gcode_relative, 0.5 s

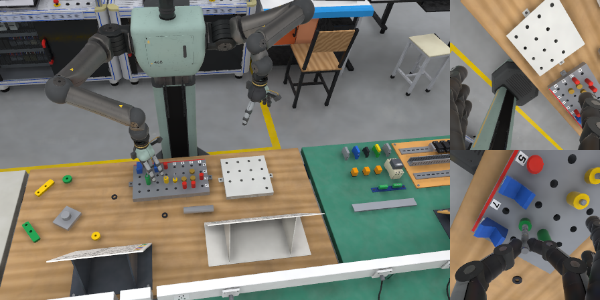R 450 -145 105, 0 0 -100, 78 63 0, 3, tips 0 -11 144, 23 77 145, 0 9 146, -23 78 145. L 405 329 354, 0 0 -100, 72 -69 0, 126, tips 0 76 145, 23 -74 147, 0 -74 147, -23 -74 147. Base. Camera 1440 22 1379, -63 12 -77, 13 99 4

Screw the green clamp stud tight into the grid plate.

T1 G91 G1 X0.1 Y-0.6 Z-0.4 A0.0 B0.0 C-20.9 S6.5
T1 M100 (thumb) 0.0 -17.0 7.4
T1 M100 (middle) 0.0 25.3 11.9
